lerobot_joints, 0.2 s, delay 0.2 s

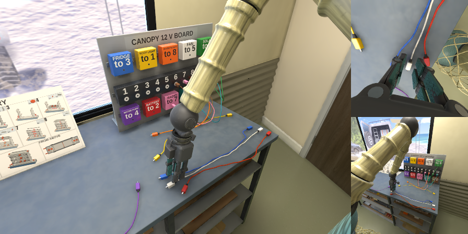R joints 129 21 22 126 -76 -22 -9, 576 -124 904, 3 16 -99, -99 13 -1, 26. Torso joints 706. Camera 231 162 1439, 64 -54 -55, -66 -75 -3
{"j1.pos": 129.4, "j2.pos": 21.4, "j3.pos": 22.5, "j4.pos": 126.3, "j5.pos": -76.3, "j6.pos": -22.1, "j7.pos": -9.4, "grip.pos": 23, "t1.pos": 705.6}

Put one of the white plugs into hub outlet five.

{"j1.pos": 127.0, "j2.pos": 19.0, "j3.pos": 20.4, "j4.pos": 125.7, "j5.pos": -81.1, "j6.pos": -18.5, "j7.pos": -5.3, "grip.pos": 23, "t1.pos": 705.5}
